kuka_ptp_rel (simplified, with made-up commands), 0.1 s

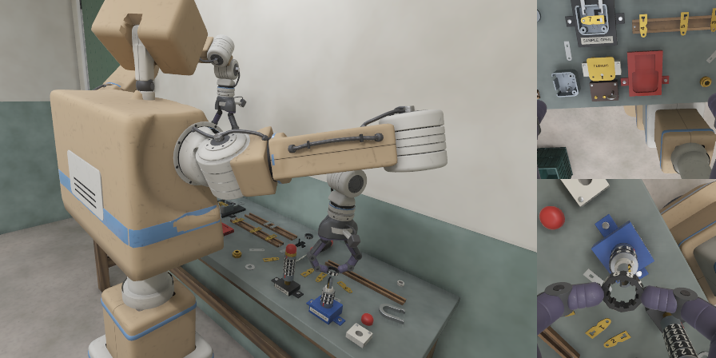R joints 118 55 -124 128 -74 7 13, 293 -353 118, -4 -2 -100, -82 57 2, 26, tips 0 -25 131, 0 18 130. L joints 136 17 -115 87 -84 43 -118, 399 204 327, 0 0 -100, 0 -100 0, 126, tips 0 75 146, 0 -74 147. Torso joints 550. Base. Camera -314 -689 569, 69 65 -32, 70 -71 7

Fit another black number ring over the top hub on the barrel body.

R: PTP_REL {A1 -2.38, A2 -1.61, A3 -0.47, A4 -2.56, A5 0.62, A6 -0.02, A7 -0.44}
R: GRIP(11.0)
L: PTP_REL {A1 0.03, A2 0.03, A3 0.06, A4 0.10, A5 -0.01, A6 -0.01, A7 0.08}
